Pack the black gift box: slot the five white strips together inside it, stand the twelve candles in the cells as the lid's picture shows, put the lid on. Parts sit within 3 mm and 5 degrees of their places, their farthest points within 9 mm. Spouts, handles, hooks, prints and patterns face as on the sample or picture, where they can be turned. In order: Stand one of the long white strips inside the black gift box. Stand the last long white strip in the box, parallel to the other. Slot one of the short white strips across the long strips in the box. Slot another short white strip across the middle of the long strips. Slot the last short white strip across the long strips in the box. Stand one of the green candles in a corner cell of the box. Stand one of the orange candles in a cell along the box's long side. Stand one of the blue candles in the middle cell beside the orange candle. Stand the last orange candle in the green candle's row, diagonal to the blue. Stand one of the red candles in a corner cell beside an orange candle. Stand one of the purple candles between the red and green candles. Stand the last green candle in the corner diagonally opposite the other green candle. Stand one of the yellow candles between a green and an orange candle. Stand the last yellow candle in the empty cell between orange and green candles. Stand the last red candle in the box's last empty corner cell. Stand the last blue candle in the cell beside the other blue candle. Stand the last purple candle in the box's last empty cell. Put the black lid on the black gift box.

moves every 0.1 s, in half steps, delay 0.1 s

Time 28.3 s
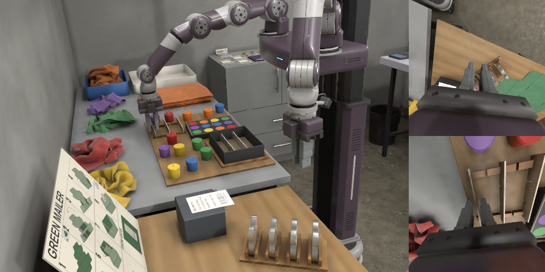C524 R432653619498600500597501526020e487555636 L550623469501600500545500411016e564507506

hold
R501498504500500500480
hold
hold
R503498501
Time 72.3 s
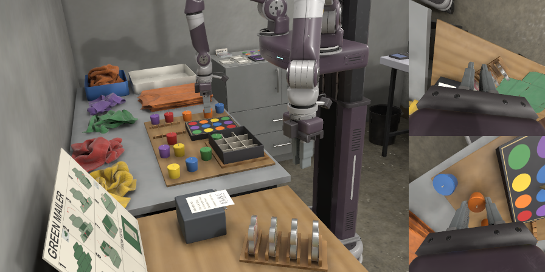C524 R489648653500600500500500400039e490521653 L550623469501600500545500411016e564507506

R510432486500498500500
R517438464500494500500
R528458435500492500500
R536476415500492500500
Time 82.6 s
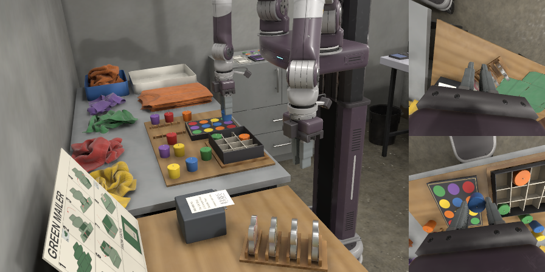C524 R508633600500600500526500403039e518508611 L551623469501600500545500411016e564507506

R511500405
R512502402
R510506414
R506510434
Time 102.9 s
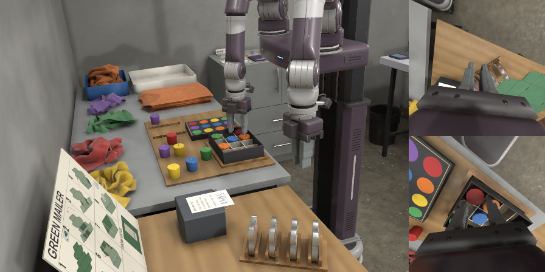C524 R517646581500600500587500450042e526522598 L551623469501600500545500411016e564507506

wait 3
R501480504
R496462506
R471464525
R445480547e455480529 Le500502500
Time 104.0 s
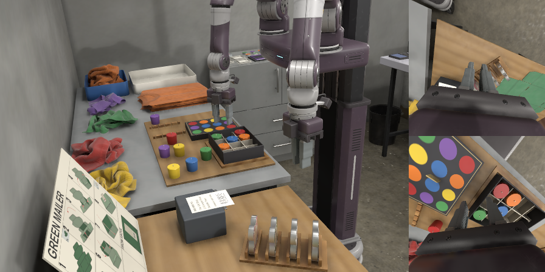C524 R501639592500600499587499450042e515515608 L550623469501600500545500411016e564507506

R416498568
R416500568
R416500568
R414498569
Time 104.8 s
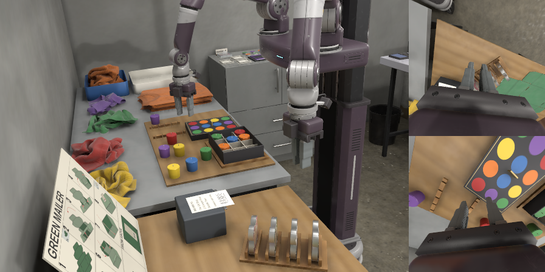C524 R465639621501600500587499450042e494520633 L551623469501600500545500411016e564507506

R415498566
R416500568
R418504568
R421508564
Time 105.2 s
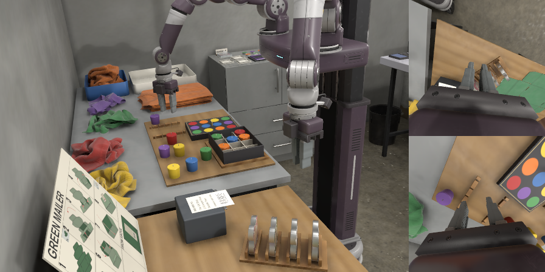C524 R446639635501600500587499450042e488527645 L551623469501600500545500411016e564507506

R434512553
R454512538499500503500
R475508519
hold
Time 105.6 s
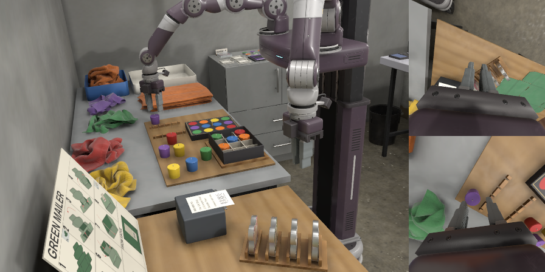C524 R432642646500600499587499450042e484538652 L550623470501600500545500411016e564508506

hold
hold
hold
hold
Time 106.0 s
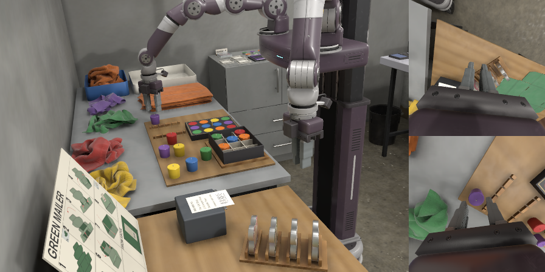C524 R431642647500600499587500450042e484539653 L551623469501600500545500411016e564507506

hold
R501514504500500500514
R501530504
R501532504
R501524504
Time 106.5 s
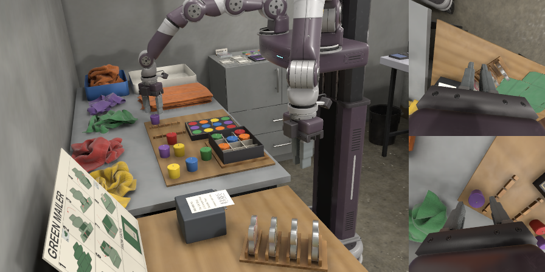C524 R431646647500600500587500450056e483543653 L551623469501600500545500411016e564508506

R503512503
hold
hold
hold
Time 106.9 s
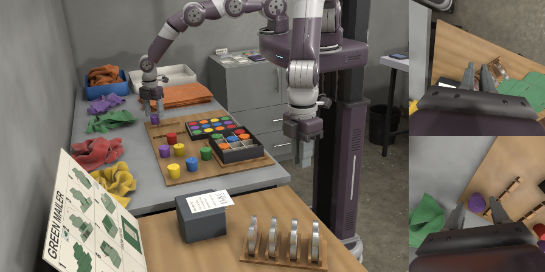C524 R431649647500600500587500450056e483546653 L551623469501600500545500411016e564507506

R501498502500500500460
R501498502500500500460
R503500501500500500460
R503500501500500500490
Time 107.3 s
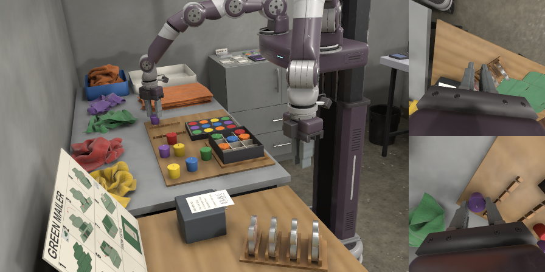C524 R431649647500600500587500450039e483546653 L551623469501600500545500411016e564508506

R503496501500500500490
R503478501500500500490
R503458501
R511438494500494500500
R524428483500490500500
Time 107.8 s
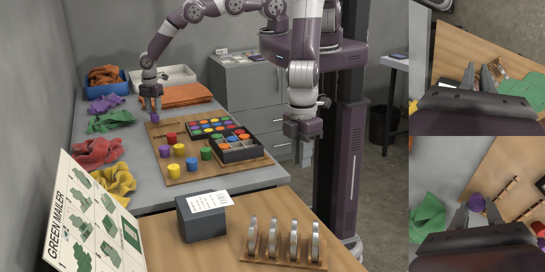C524 R431645647499600500587500450039e483541653 L550623469501600500545500411016e564508506

R548444462499486498500
R569468444499482498500
R579484436499478498500
R582494432499476498500
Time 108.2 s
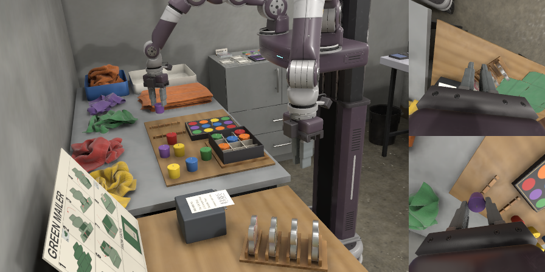C524 R440634639499600500591501459039e487525648 L551623470501600500545500411016e564508506

R584498432499476498500
R583498434500474500500
R583498434500474500500
R583500434499472498500
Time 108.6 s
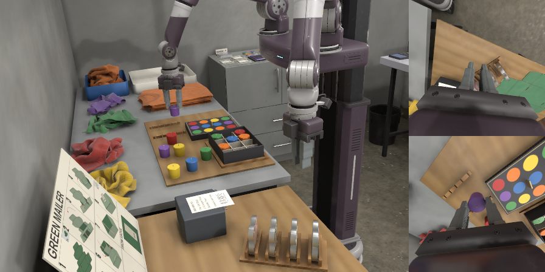C524 R458633624499600500597501477039e494517637 L550623469501600500545500411016e564508506

R581500435499472498500
R582500432497472499500
R582498432497474499500
R582500432499474498500
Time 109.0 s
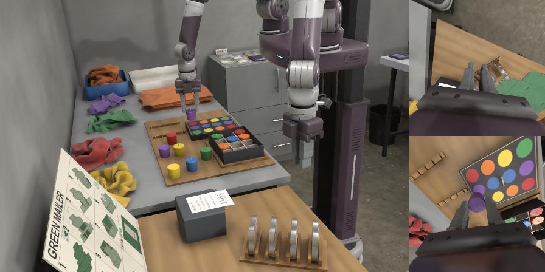C524 R475633609499600500600501497039e502513625 L551623469501600500545500411016e564507506

R582500432500476500500
R582500432500478500500
R582502432497480499500
R579504436497482499500
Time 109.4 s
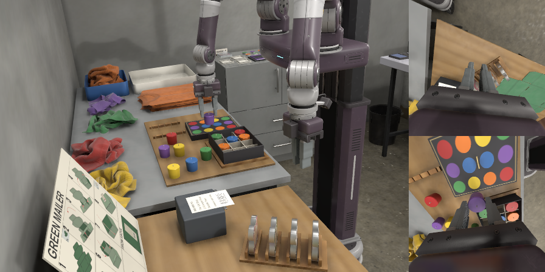C524 R493633594499600501599501515039e513511613 L551623469501600500545500411016e564507506

R565508449499486498500
R546510462499490498500
R525506481
hold
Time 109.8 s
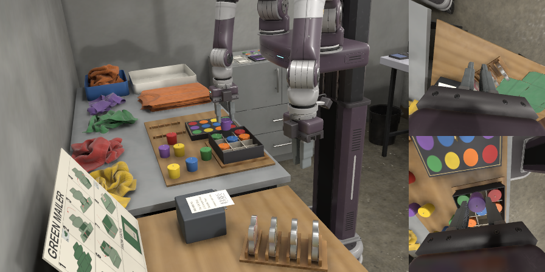C524 R506635583500600500597500526039e522513604 L551623469501600500545500411016e564507506

R503500501
hold
hold
hold
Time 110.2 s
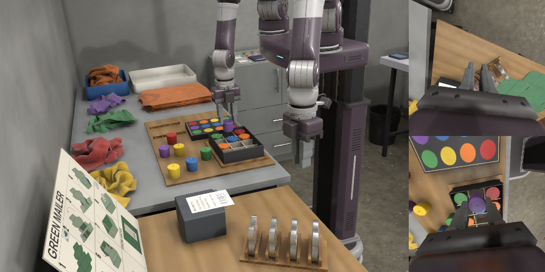C524 R508635582500600500597500526039e523513604 L550623469501600500545500411016e564507506

hold
hold
R501514502
R501530502
R501538502498500501500
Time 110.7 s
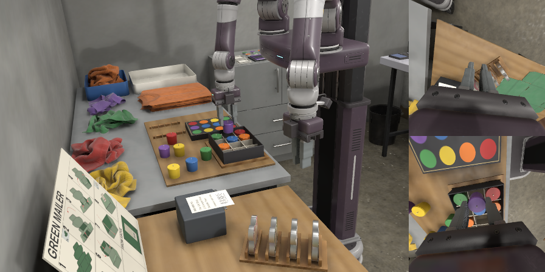C524 R508638582500600500597500526039e523515603 L551623469501600500545500411016e564507506

R501538502
R501530502
R501518504
R501508504
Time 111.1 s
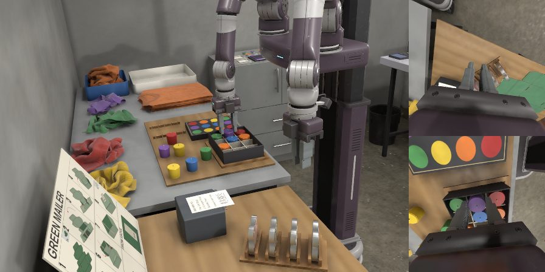C524 R507645582500600500597500526039e521522601 L550623469501600500545500411016e564507506

hold
hold
hold
R501498502500500500510
R501498502500500500507
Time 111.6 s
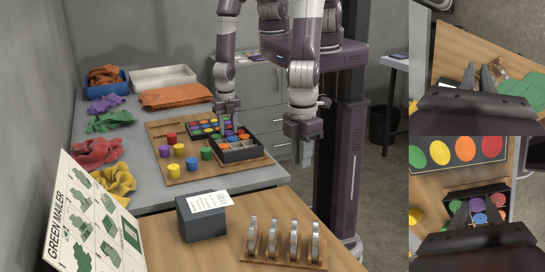C524 R507646582500600499597500526042e521523601 L551623469501600500545500411016e564507506

hold
hold
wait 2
R503478501
R499460498
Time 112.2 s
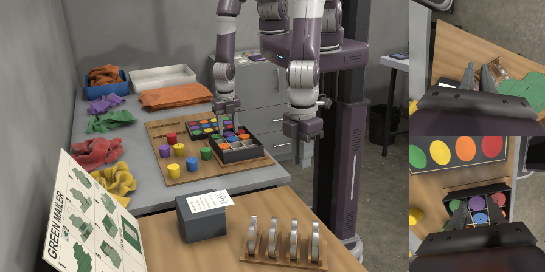C524 R507646582500600500597500526046e521523601 L551623469501600500545500411016e564507506

R479464478500494500500
R457480458500484500500
R443492442500468500500
R438498433500454500500
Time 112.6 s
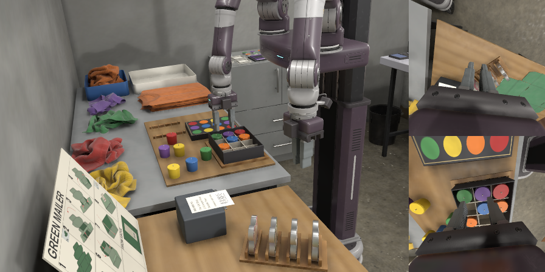C524 R503640577500600500595500531046e520520602 L551623470501600500545500411016e564507506

R436502434498448501500
R439504437498450501500
R453508451498464501500
R467510467499478503500
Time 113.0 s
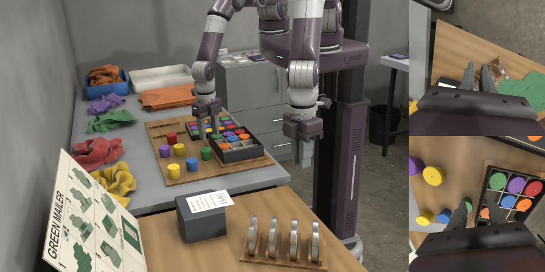C524 R489640562501600500577499563046e516531599 L550623469501600500545500411016e564507506

R483506483499490503500
hold
hold
hold
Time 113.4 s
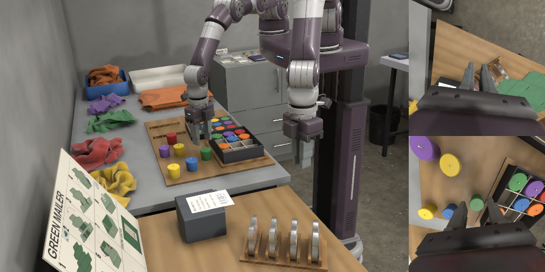C524 R484642557500600500571500571046e515538598 L550623469501600500545500411016e564507506

hold
hold
hold
R498516501500500500510
R496532499
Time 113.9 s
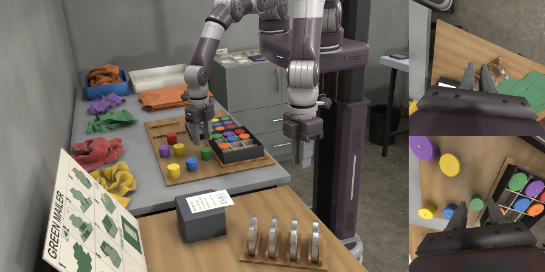C524 R484642557500600500571500571046e515538598 L551623469501600500545500411016e564507506

R497532499
R500524500498500501500
R501512502
hold
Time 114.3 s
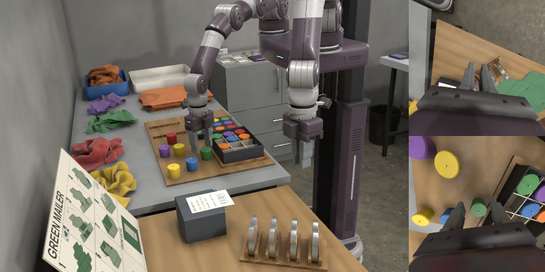C524 R483649556500600500571500571056e515545598 L550623469501600500545500411016e564507506

hold
R503498503500500500460
R501498504500500500460
R501498502500500500460
R501498502500500500490
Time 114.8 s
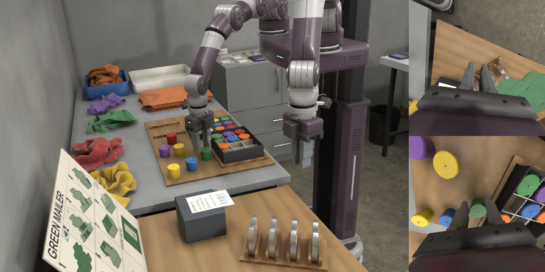C524 R483649556500600500571500571039e515545598 L551623469501600500545500411016e564507506

R503494501500500500490
R503478503500500500490
R501458504
R501442504
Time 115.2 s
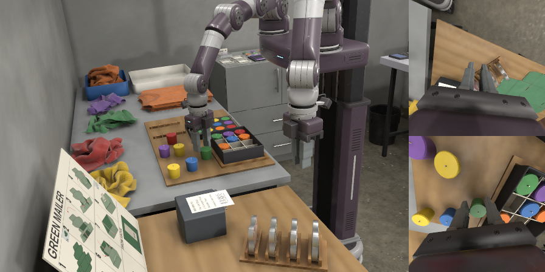C524 R483647556500600500571500571038e515544598 L550623469501600500545500411016e564507506

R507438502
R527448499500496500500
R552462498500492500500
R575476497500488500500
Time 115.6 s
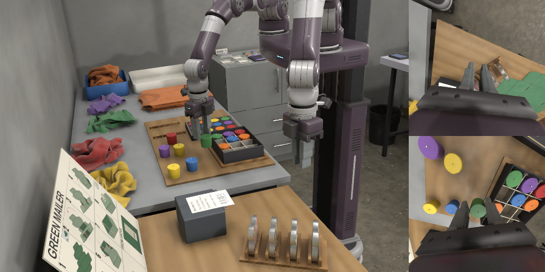C524 R485636556500600500570501572038e517532598 L550623469501600500545500411016e564507506

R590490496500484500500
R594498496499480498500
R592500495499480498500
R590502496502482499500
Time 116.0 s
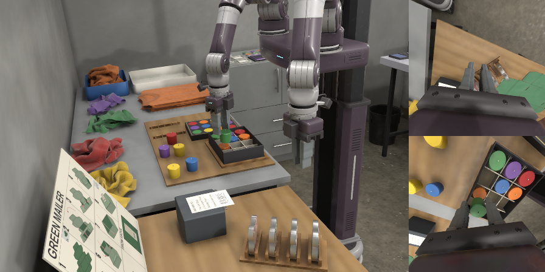C524 R503633555499600499561501579040e526523595 L551623469501600500545500411016e564507506

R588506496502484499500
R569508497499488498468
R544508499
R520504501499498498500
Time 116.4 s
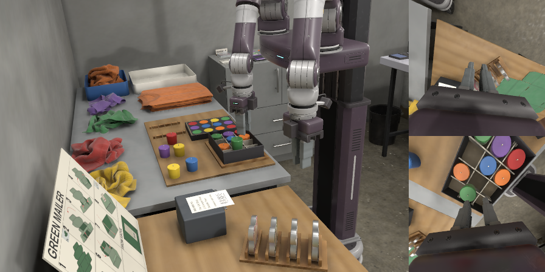C524 R521634553499600500551501586027e536521592 L551623469501600500545500411016e564507506

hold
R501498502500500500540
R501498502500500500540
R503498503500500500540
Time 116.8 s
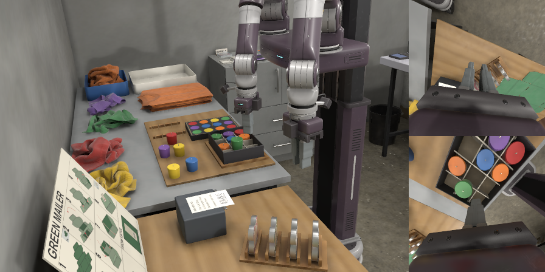C524 R523635553500600500550500586000e538521592 L550623469501600500545500411016e564507506

R501498504500500500540
R501498502500500500540
R501498502498500501529
hold
